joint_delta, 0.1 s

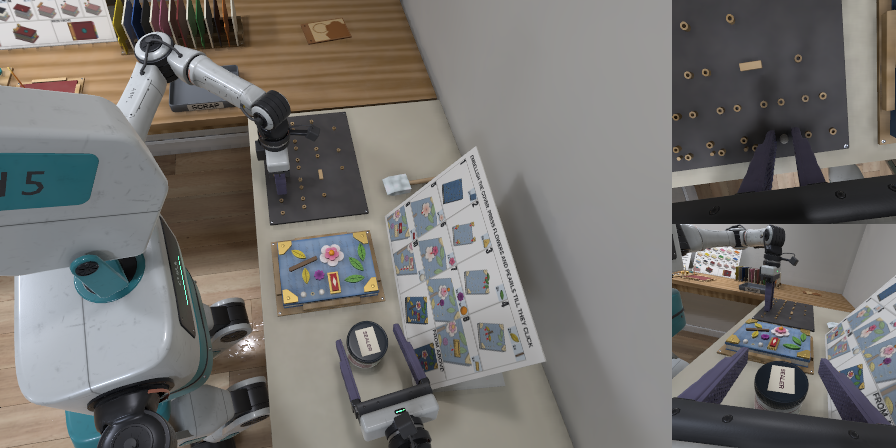R joints 81 76 -88 101 -20 61 -87, 438 -186 96, 7 95 -31, 100 -7 0, 105. L joints 107 62 -99 118 -80 92 45, 392 267 22, 0 0 -100, -19 -98 0, 24. Torso joints 207. Base. Camera 284 -343 898, 20 45 -87, 94 -35 3

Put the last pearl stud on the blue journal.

L498500499500497498500485
